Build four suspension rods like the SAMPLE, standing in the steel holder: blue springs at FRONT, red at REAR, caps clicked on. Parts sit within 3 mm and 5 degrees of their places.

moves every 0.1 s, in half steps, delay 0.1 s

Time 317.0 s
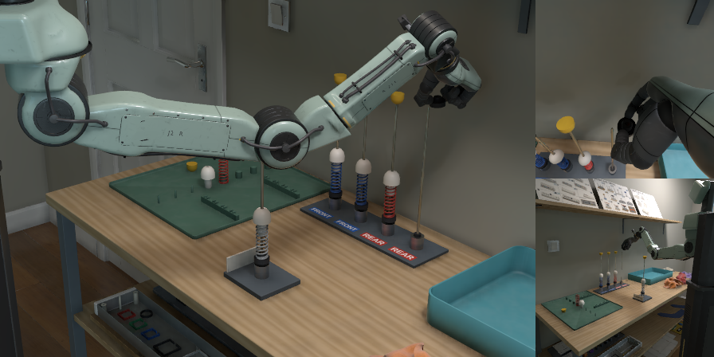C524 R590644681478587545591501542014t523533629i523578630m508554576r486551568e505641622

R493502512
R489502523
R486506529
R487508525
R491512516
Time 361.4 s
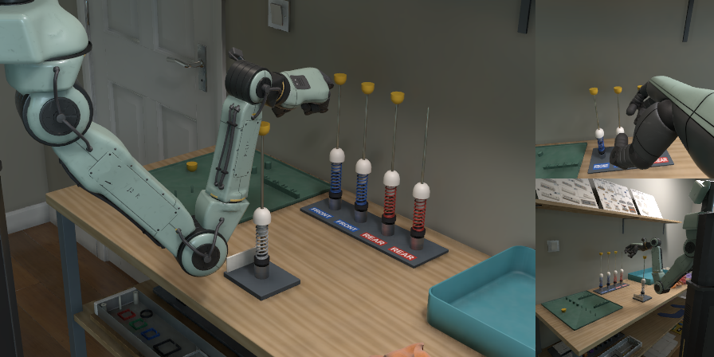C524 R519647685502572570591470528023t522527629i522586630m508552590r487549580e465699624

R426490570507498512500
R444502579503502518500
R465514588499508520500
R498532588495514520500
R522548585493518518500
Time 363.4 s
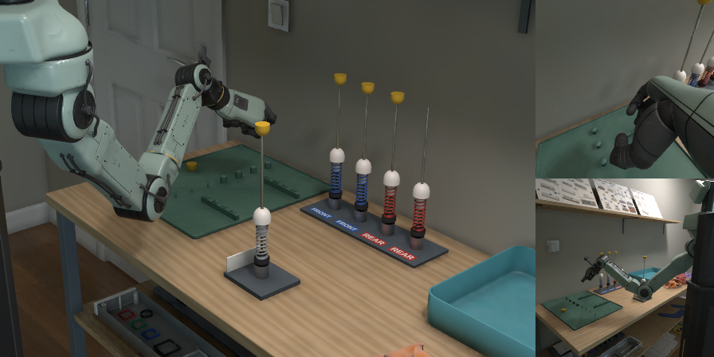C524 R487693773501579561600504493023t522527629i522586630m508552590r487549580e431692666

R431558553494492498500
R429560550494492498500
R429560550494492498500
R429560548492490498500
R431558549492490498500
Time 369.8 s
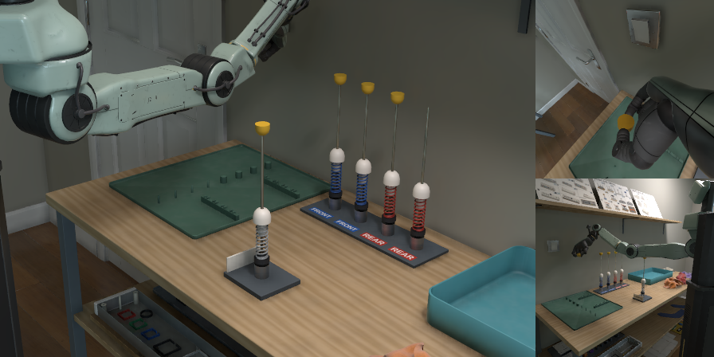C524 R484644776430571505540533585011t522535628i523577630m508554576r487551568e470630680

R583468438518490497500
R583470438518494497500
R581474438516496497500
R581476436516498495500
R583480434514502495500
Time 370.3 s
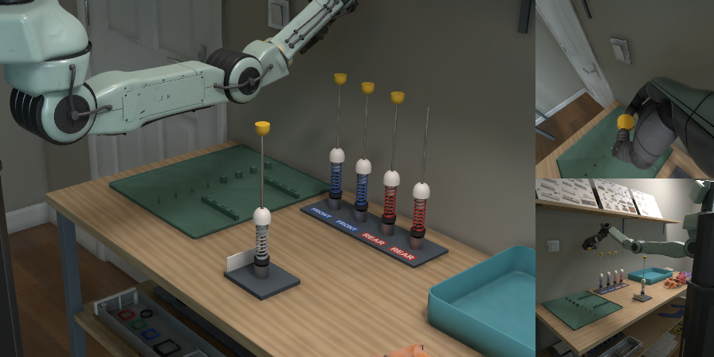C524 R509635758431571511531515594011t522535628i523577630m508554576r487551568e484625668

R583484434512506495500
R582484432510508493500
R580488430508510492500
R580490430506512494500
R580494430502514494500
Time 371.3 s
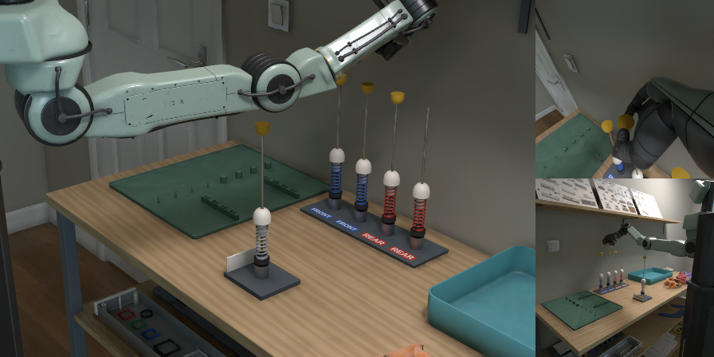C524 R556630720445577534550498587011t522535628i524577630m508554576r487551568e502620640

R568514419494520494500
R564516419494520494500
R562520419492522496500
R560520417492522496500
R560520417492522496500
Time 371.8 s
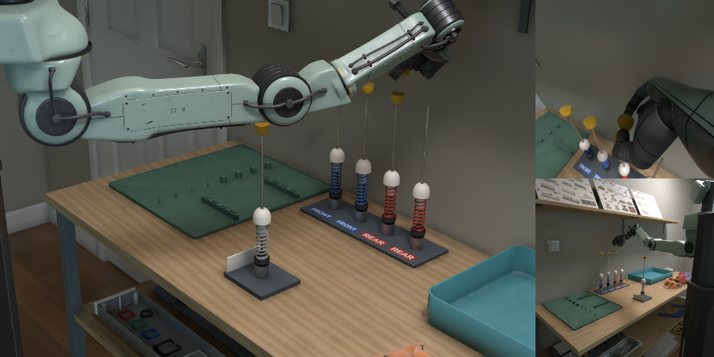C524 R576635698457581540566498575011t522535629i526576630m508554576r487551568e506622628

R560522417492522496500
R558520421492520496500
R545516436492518496500
R530514457494516496500
R508512494494512496500
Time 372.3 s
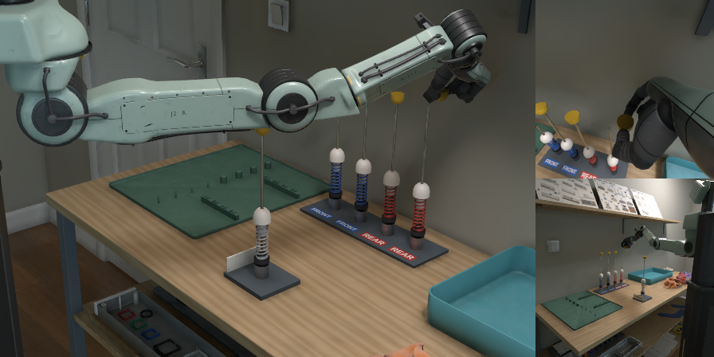C524 R592640677468585542580500561011t522535629i526576630m508554576r487551568e509621617

R489506523496506498500
R482502533
R483500527
R489500513500500500500t503516493i501482492
hold
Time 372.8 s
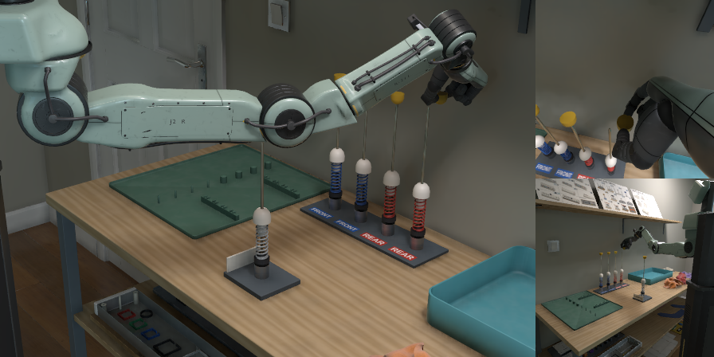C524 R591642680472587541583500556011t522535629i526576630m508554576r487551568e507630620

R500500500
hold
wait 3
R500498500
hold
hold
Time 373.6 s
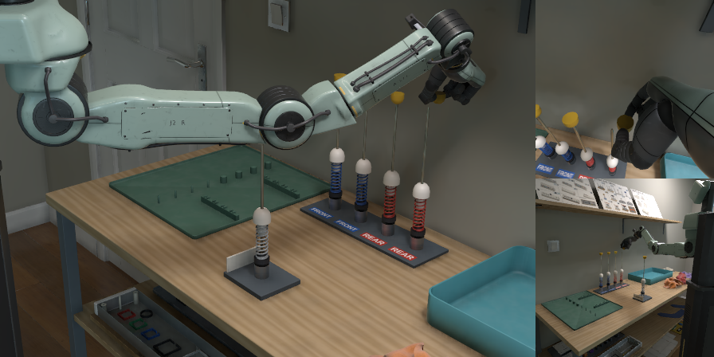C524 R591642681472587541583500556011t523535629i523576630m508554576r487551568e507630620

hold
R491502512
R485504521
R483508525
R485510523
R491514512502500500500
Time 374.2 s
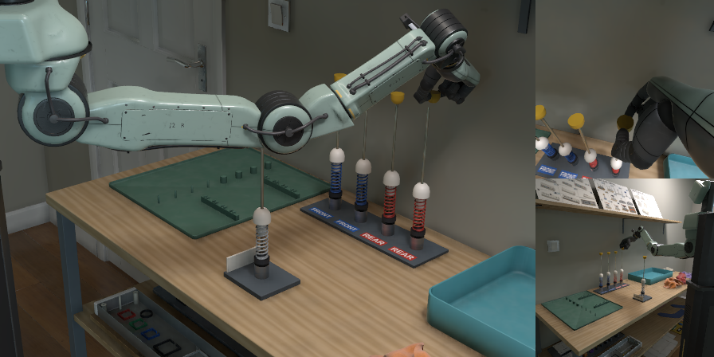C524 R588643685472587541583500556011t523535629i523576630m508554576r487551568e506634623

R498516502
R500516498
R500518500
R500518500
R500516500
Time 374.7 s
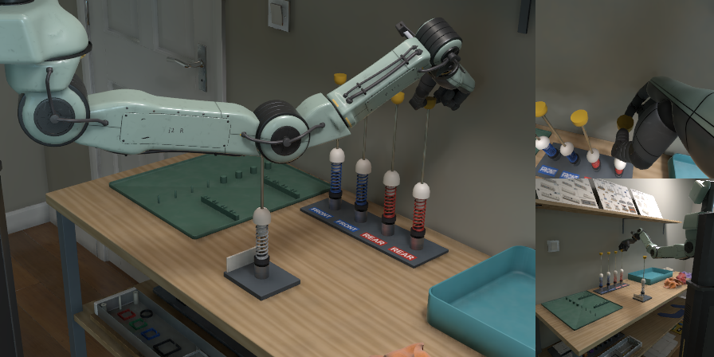C524 R587648686472586542583500556011t523535629i523576630m508554576r487551568e505639623

R500516500
R500514500
R500510500
hold
hold
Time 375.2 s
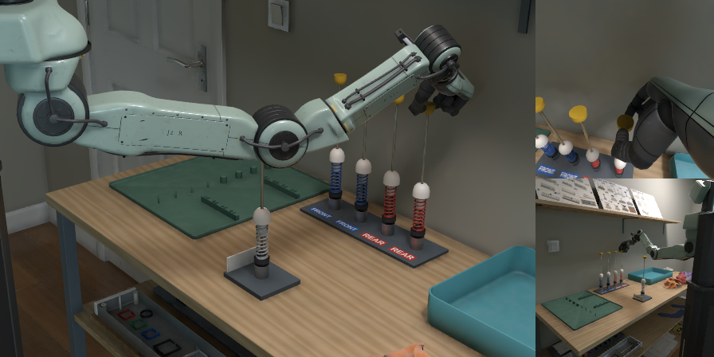C524 R587650686473586542583499556011t523534629i524576630m508554576r487551568e505641623

R500502500
R500494500
R500486500
R500480500
R498484500
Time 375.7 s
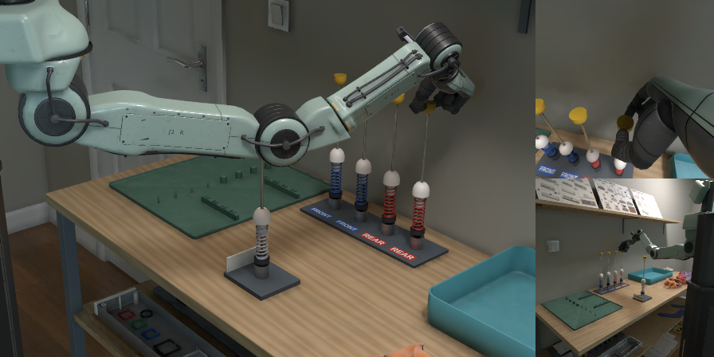C524 R587649686472586542583500556011t523534629i524576630m508554576r487551568e505640623

hold
hold
hold
R500504500
R500508498
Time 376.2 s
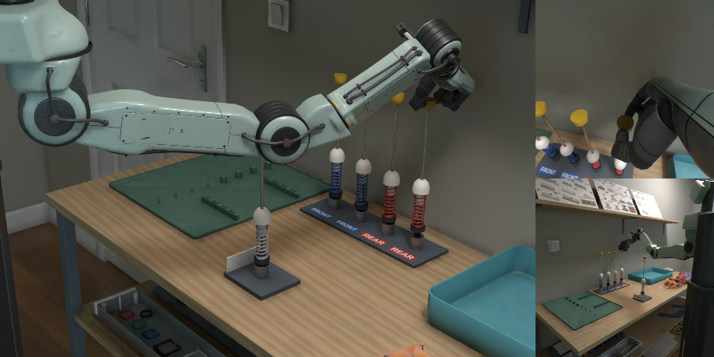C524 R587648686472586542583499556011t523534629i524576630m508554576r487551568e505639623

R500512498
R500510500
hold
hold
hold
R500500498t501509496i502491496
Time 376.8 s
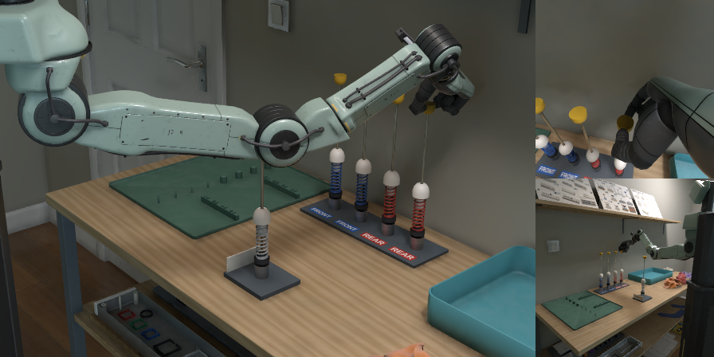C524 R587650686472586542583499556011t523534629i524576630m508554576r487551568e505640623

Rt501500500i500499500
Rt500499500i500501500
hold
Rt500499499
Ri500500499
Rt500494501i499504500m500500501r500500501
Rt499491501i498509500m500499506r500498505
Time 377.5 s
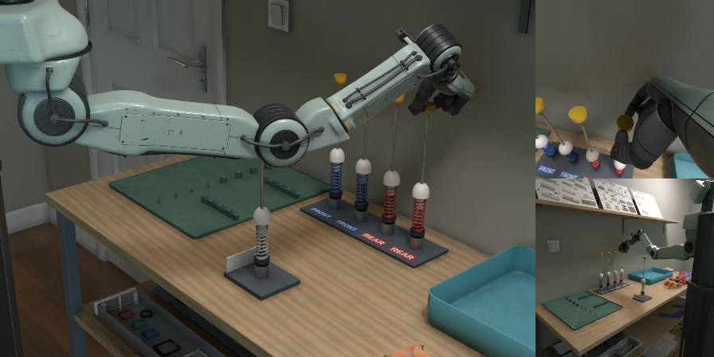C524 R587650686472586542583500556015t523532629i523578630m508554576r487551568e505640623

Rt499493499i499508500m500498509r500499506
Rt499499499i499504500m500498509r500499507
Rt500502499m500500507r500499506
Ri500499500r500499505
Rt500501500m500501503r500499503
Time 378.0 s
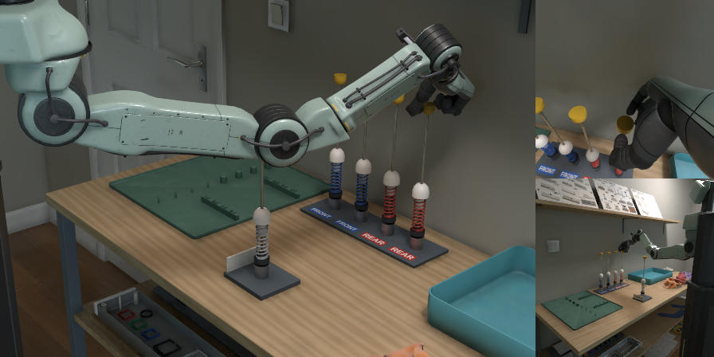C524 R587650686472586542583500556025t522525629i522587630m508552587r487549576e505640623

hold
hold
R503500490t500497500i500504500
R505500476t498493506i498507506
R514504455t496490511i497510511
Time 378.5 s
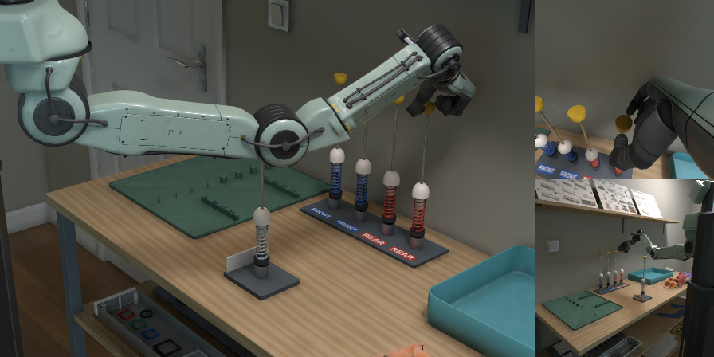C524 R587650685472586542583500556027t522524629i522588631m508553589r487548579e505640623

R525508439t497490515i498510515
R535520436t499491513i499509513
R537530438t502490508i500505507
R517532437t502491504i500509503
R491526435t502489501i500511501
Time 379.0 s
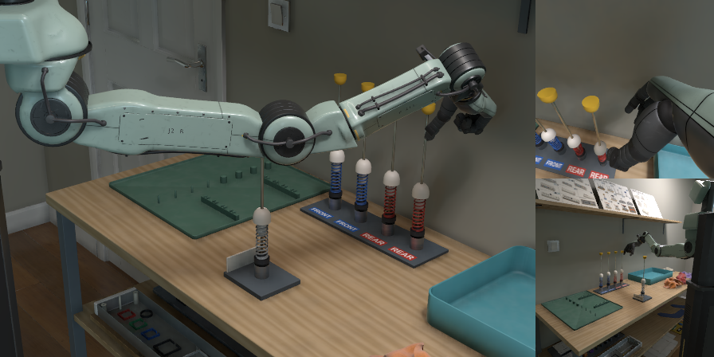C524 R595655669472586542583500556051t520508648i519604650m508553590r487548579e508635614

R469522432t502489500i500512500
R460518430t499489500i501510500
R457518432t498489499i501510499
R457516436t498492498i500507498
R466512450i500503499
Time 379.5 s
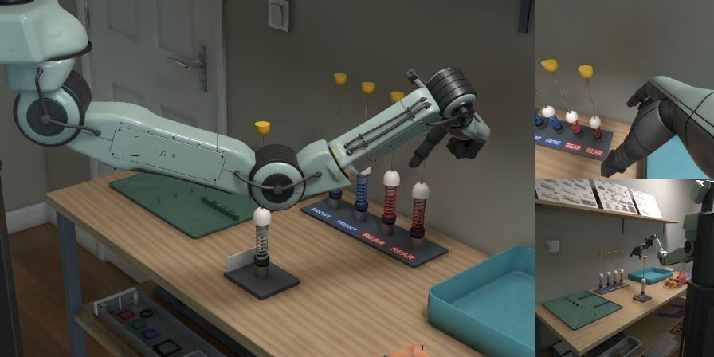C524 R587661649473586542583499555079t520490648i520623649m508553590r487548579e504653603

R480508469
R489504483t500499500
hold
hold
hold
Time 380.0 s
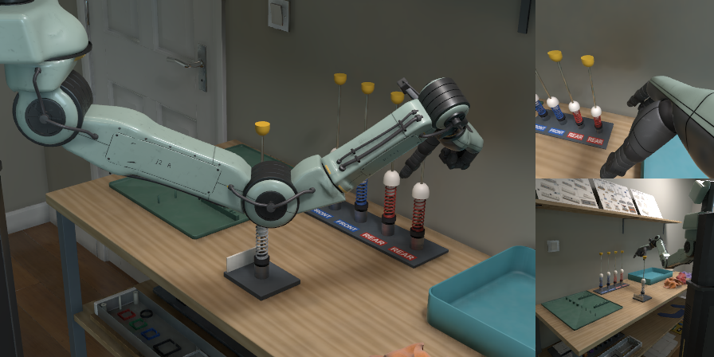C524 R583663643473586542583499555082t520486647i520623649m508553590r487548579e502659599

hold
hold
hold
hold
hold
